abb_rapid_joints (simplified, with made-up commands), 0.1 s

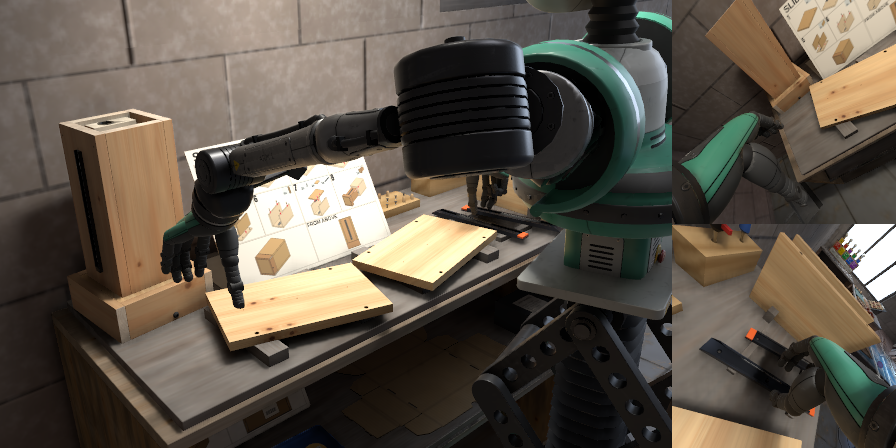R joints 60 75 -83 116 -131 101 -37, 353 -409 900, 0 1 -100, -14 -99 -1, 38, tips 15 21 124, 24 73 125, 7 73 125, -10 41 66, -22 39 60. L joints 35 111 -47 122 98 -34 2, 395 398 1040, -1 -1 -100, -97 26 1, 96, tips 15 12 123, 21 -106 124, 4 -106 125, -13 -107 122, -28 -104 102. Torso joints 339. Base. Camera -207 944 1454, 54 -75 -38, -82 -58 -3
T_ROB_R: MoveAbsJ [59.7,75.5,-83.3,116.3,-131.0,100.8,-37.1], v10, fine, tool0;
T_ROB_R: g_MoveTo 37.6;
T_ROB_R: Set_thumb [14.9,20.6,124.0];
T_ROB_R: Set_index [23.5,73.0,125.5];
T_ROB_R: Set_middle [6.5,73.4,125.3];
T_ROB_R: Set_ring [-10.1,40.5,65.7];
T_ROB_R: Set_little [-21.6,39.1,60.1];
T_ROB_L: MoveAbsJ [34.7,110.7,-47.1,121.5,97.9,-33.7,2.4], v10, fine, tool0;
T_ROB_L: g_MoveTo 96.0;
T_ROB_L: Set_thumb [15.1,12.0,123.1];
T_ROB_L: Set_index [21.1,-105.7,124.2];
T_ROB_L: Set_middle [4.0,-106.2,125.3];
T_ROB_L: Set_ring [-12.5,-106.9,121.5];
T_ROB_L: Set_little [-28.1,-104.4,102.2];
Set_torso [338.7];
Set_base [0.0,0.0,0.0];

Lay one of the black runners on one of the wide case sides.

T_ROB_R: MoveAbsJ [59.5,75.3,-83.4,116.1,-131.1,100.6,-36.9], v30, fine, tool0;
T_ROB_R: g_MoveTo 37.2;
T_ROB_R: Set_thumb [15.2,21.4,124.2];
T_ROB_R: Set_index [23.4,72.3,125.6];
T_ROB_R: Set_ring [-10.2,40.6,65.4];
T_ROB_R: Set_little [-21.3,39.1,60.2];
